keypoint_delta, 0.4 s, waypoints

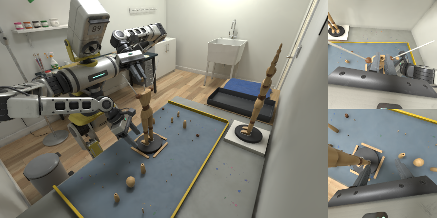R -132 500 522, 50 87 0, -1 0 -100, 69. L -98 257 627, 50 62 -60, -77 0 -64, 14. Base. Camera 643, -1 55 83, 100 2 0

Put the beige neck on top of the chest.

R500499500500501501499501501 L506501493511499508489500490 B500500500
